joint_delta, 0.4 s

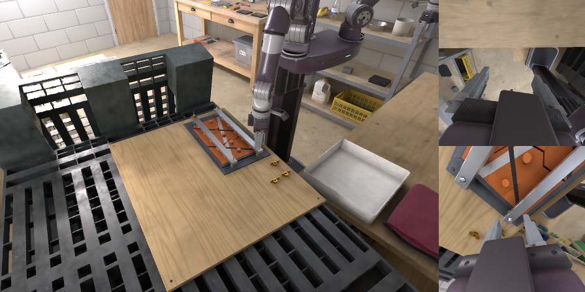R joints 57 44 24 92 -3 20 70, 266 -532 997, 0 -1 -100, -82 57 0, 50. L joints 63 29 -12 120 0 43 -63, 216 507 1207, 0 0 -100, 0 -100 0, 94. Torso joints 895. Base. Camera 905 -1067 1672, -66 37 -65, 50 87 -1

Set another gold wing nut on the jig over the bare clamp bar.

R396552482437521528357500 L501499500501501500498500 B500500500
